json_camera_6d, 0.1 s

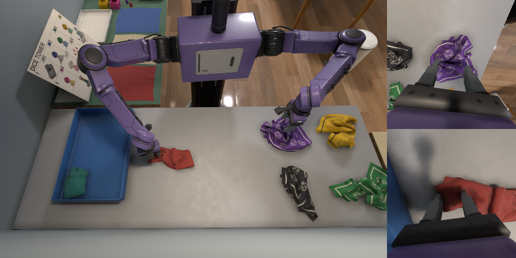R -198 125 1000, 1 42 91, 98 -20 8, 46. L 417 -28 915, 1 42 91, 5 -91 41, 61. Base. Camera 1757, -1 -42 -91
{"right": {"position": [-0.198, 0.125, 1.000], "rotation": [-0.213, -0.887, 0.410, 0.977, -0.199, 0.078], "gripper": 0.046}, "left": {"position": [0.417, -0.028, 0.915], "rotation": [-0.999, -0.038, 0.030, 0.047, -0.909, 0.415], "gripper": 0.061}, "base": [0.000, 0.000, 0.000]}

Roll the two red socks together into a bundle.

{"right": {"position": [-0.198, 0.127, 1.004], "rotation": [-0.213, -0.886, 0.412, 0.977, -0.198, 0.078], "gripper": 0.046}, "left": {"position": [0.417, -0.028, 0.915], "rotation": [-0.999, -0.038, 0.030, 0.047, -0.909, 0.415], "gripper": 0.061}, "base": [0.000, 0.000, 0.000]}
